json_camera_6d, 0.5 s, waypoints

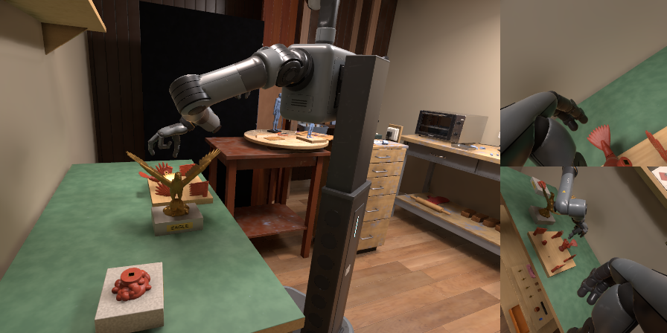R -41 -367 1465, -19 90 40, -68 17 -71, 43, tips 17 17 123, 26 77 125, 6 76 124, -13 40 67. L -345 -58 1136, -27 92 27, 88 12 47, 72, tips 17 -3 124, 28 -91 125, 6 -91 125, -13 -40 66. Base. Camera 476, 7 -96 -29
{"right": {"position": [-0.041, -0.367, 1.465], "rotation": [0.705, 0.408, -0.580, -0.683, 0.169, -0.711], "gripper": 0.043, "thumb": [0.017, 0.017, 0.123], "index": [0.026, 0.077, 0.125], "middle": [0.006, 0.076, 0.124], "ring": [-0.013, 0.040, 0.067]}, "left": {"position": [-0.345, -0.058, 1.136], "rotation": [-0.396, -0.368, 0.841, 0.876, 0.123, 0.466], "gripper": 0.072, "thumb": [0.017, -0.003, 0.124], "index": [0.028, -0.091, 0.125], "middle": [0.006, -0.091, 0.125], "ring": [-0.013, -0.040, 0.066]}, "base": [0.000, 0.000, 0.000]}

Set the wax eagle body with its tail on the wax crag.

{"right": {"position": [-0.046, -0.365, 1.458], "rotation": [0.705, 0.408, -0.580, -0.683, 0.168, -0.711], "gripper": 0.043, "thumb": [0.017, 0.017, 0.124], "index": [0.026, 0.077, 0.125], "middle": [0.006, 0.077, 0.124], "ring": [-0.013, 0.040, 0.066]}, "left": {"position": [-0.314, -0.031, 1.165], "rotation": [-0.384, -0.291, 0.876, 0.767, 0.427, 0.479], "gripper": 0.071, "thumb": [0.017, -0.003, 0.124], "index": [0.027, -0.091, 0.125], "middle": [0.006, -0.091, 0.125], "ring": [-0.013, -0.040, 0.067]}, "base": [0.000, 0.000, 0.000]}
